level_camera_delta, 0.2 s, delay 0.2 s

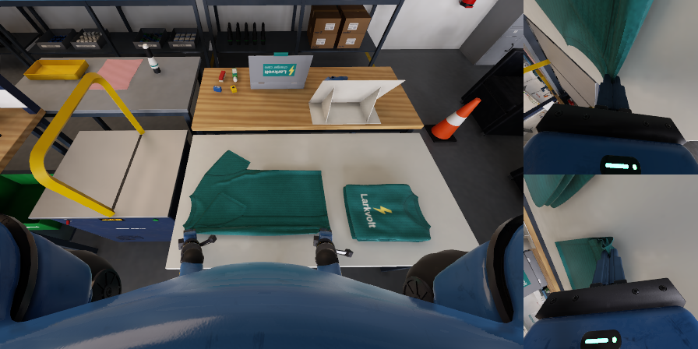R 285 919 230, 25 74 62, 1 64 -77, 4. L -330 920 227, -38 71 59, 0 64 -77, 4. Base. Head 0 60. Camera 953, 0 87 50, 100 0 0

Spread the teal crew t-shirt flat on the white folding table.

R501500500500500500526 L500500500500500500526 B500500500
